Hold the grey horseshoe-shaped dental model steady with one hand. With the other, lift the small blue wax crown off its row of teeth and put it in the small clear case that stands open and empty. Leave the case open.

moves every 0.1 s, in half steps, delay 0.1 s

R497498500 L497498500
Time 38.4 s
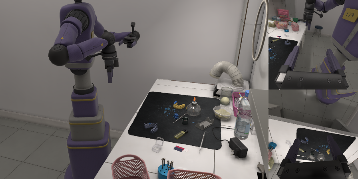C525 R470604504500600500496500600068e424564473 L486584588470508405405495529068e446583650

R500496500502504501500 L498498499
R504490498504510501495e510490495 L500496494
R508482497509518502500e510488495 L501496490
R513474498513524503492 L501494487501498498496
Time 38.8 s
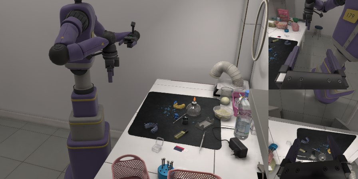C525 R471602504499600502502498600068e425563473 L486584587470508405405495529068e447583649

R515470497515528505500 L503492484
R514472496516530506497 L506490478503498500497
R514472496517532504500e510486495 L506488471504498498500
R514474496516532506500e510486495 L507486464504498498497
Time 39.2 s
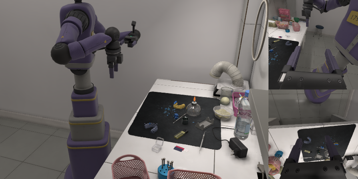C525 R476595503497599516527485595057e427561472 L488582581472510405404495528061e450584647

R514474499516530506500e511492496 L508484460504496498500
R514474499516530503495e511494499 L511480457504496498496
R513476498515532505500 L512480455504496498500
R513476498516532506497 L512482455504496498497
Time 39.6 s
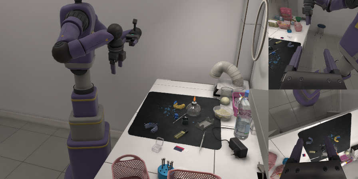C525 R479591502498596528547477585052e429561472 L491578572474513404404495526054e454584644

R514476499516532506500 L511482454504496498500
R513476501516530506500 L511480454504496498496
R511476499517530504500 L512480455504496498500
R513476498516532503496 L512480455504496498497
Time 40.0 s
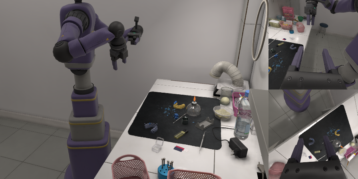C525 R483586501501592540567470568049e430560472 L494574561477517404403496523047e460583639

R514478499515532505500 L511482454504494498500
R513478501516530506497 L511482454505494497496
R511476499516530506500 L512480455505496497500
R513476498516532506500 L512480455504496498496
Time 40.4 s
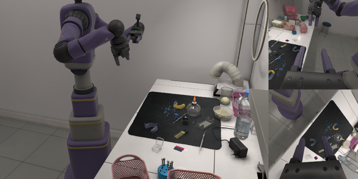C525 R487580500510586551584466542042e430561472 L497570549480522404402497520040e469580630

R514478499516532506500 L512482455504496498500
R514478499516530503496 L512482455504496498497
R513476498516530503500 L512480455504496498500
R513476498516532506497 L512480455504496498496
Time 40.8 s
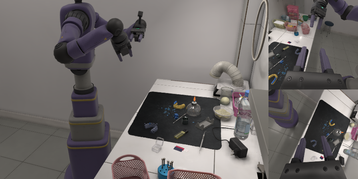C525 R490575499520579557593466516038e430562472 L501566538483525405402497517033e475576622

R514476499516532506500 L511482454504494498500
R513476498516530506500 L511482454504494498497
R513476498515530505500 L512480455506496500500
R514476499515532505495 L512480455506496500496
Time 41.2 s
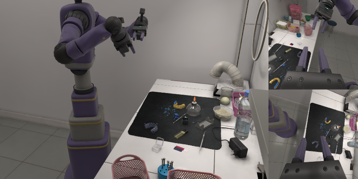C525 R494571498529574561595469492035e430562472 L504563528486528405401498514026e479573616

R515476497517532504500 L512482455505496497500
R514476496517530504497 L512480455505496497497
R514474496515530505500 L511480457504496498500
R515474495515532505500 L511482457504496498497
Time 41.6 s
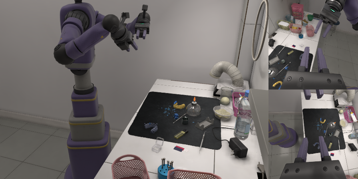C525 R498566497541568561591476466027e430562472 L507558518488533406401499512019e482566606

R517474496517532504500 L511482457504494498500
R517472496517530504494 L510482461504494498500
R517470493515530505500 L508484467
R517470493516532506497 L506488471501498498497
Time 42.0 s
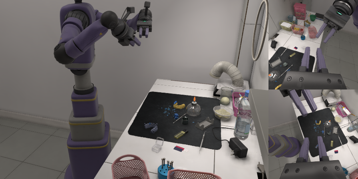C525 R502560495553562558580485442021e430562472 L510555508492536407400499509016e483559596

R518470494516532506500 L504490480501498498500
R518470494515530505500 L501492487503498500500
R515474495513524503500 L499494492
R511480496509518502500 L501494493501498498500
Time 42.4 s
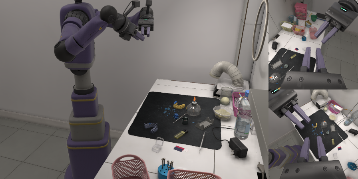C525 R507554493563558551565497424018e431559471 L512553503493537408400499508013e483554590

R504488498504512501500 L498494496
R499494502
hold
hold
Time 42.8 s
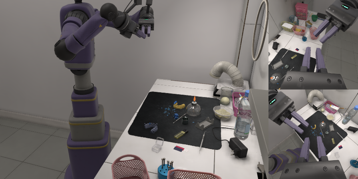C525 R508552493566558549559500420018e432558471 L512552501494538408400500507013e482552588

hold
hold
hold
R493498505 L493498508
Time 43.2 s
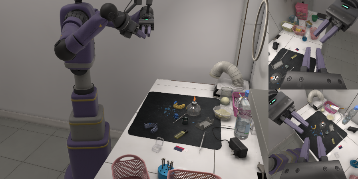C525 R508552493566557549559500420018e432558471 L512552501494538408400500507013e482552588

hold
L493498505
hold
L495498503
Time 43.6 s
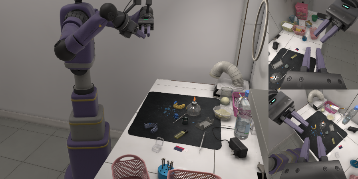C525 R508552493566557549559500420018e432558471 L512552502494538408400500507013e482553589

hold
hold
R496504505e498502499 L496504505e498506493
R497514503e503512500 L496514505e498516493
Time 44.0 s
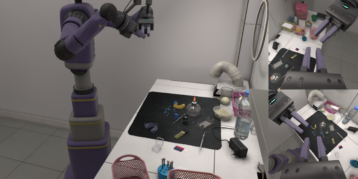C525 R508552493566557549559500420018e432558471 L512553502494538408400500507013e482553589

R497520503e507524501 L495520503e498524490
R496526502e507530501 L495524503e498530490
R496532502e507536501 L496530505e499538492
R497536503e507542501 L496538505e499544492
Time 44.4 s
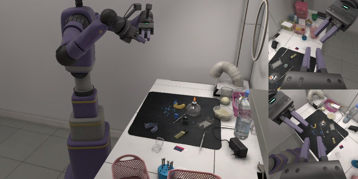C525 R508558493566558549559500420018e432564471 L512558502494538408400500507013e482559588

R497542503e509546502 L496544505e499548492
R496548505e505552504 L497548503e498550493
R496548505e506550502 L496548502e500548494
R497544503e507546501 L495544503e501548493
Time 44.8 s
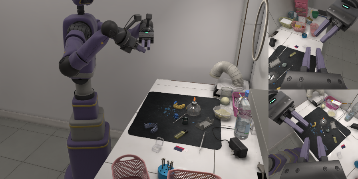C525 R508569493566557549559500420018e433578472 L512570502494538408400500507013e483573588

R497542503e507546501 L496542505499500502500e501546493
R496540502502500501500e507544501 L496540505e502544494
R496538502e507542501 L495538503e502542494
R497540503e507542501 L496538502e502542494
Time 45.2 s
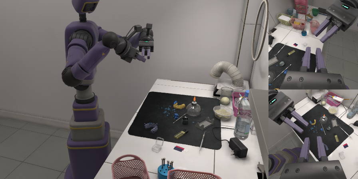C525 R508578493566558549559501420018e434586472 L512579502493537407400499507013e483582587

R497542503e507544501 L497540503e502544494
R497542503e507546501 L496542505e502546494
R497538503e507542501 L495538503e502542494
R497534503e506538500 L496536502e502540494
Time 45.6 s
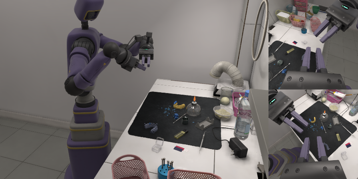C525 R508588493566558549559501420018e435597473 L512588502493537407400499507013e484592587

R497538503e506542500 L497540503e502542494
R497540503e507544501 L496540505e504544495
R497538503e507542501 L496536505e504542495
R496536502e506540500 L497536503e502540494
